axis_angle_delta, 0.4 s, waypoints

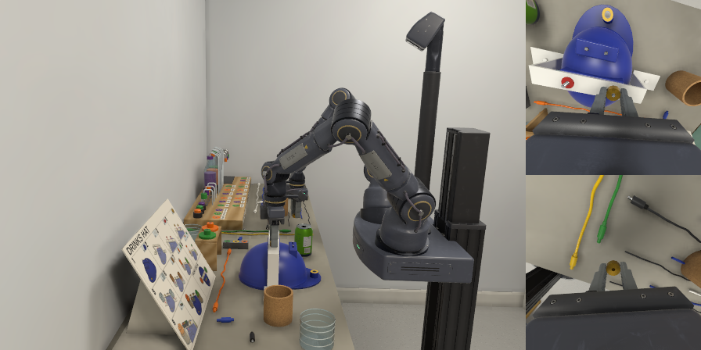R 377 -366 69, 1 0 -100, 50 -86 0, 25. L 460 158 141, 1 1 -100, -15 99 1, 25. Base. Camera 437 1487 648, 4 -98 -22, -100 -5 2

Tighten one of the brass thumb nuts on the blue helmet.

right position: 0.0 0.0 0.0; rotation: 0.10 0.21 -0.97 0.7; gripper: 0.0
left position: 0.0 0.0 0.0; rotation: 0.26 0.92 0.28 0.1; gripper: 3.8
base: 0.0 -0.1 0.0
